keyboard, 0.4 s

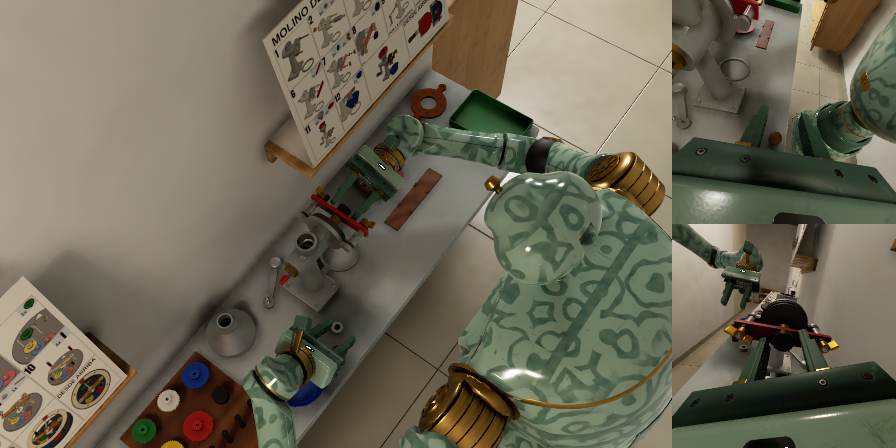R -71 1366 770, -62 0 -79, -72 -41 56, 41. L -88 1382 511, 49 60 62, 78 0 -62, 42. Base. Camera 2315, -6 88 47, 100 7 0

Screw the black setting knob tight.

R> s1 i7 q1 j10 x40
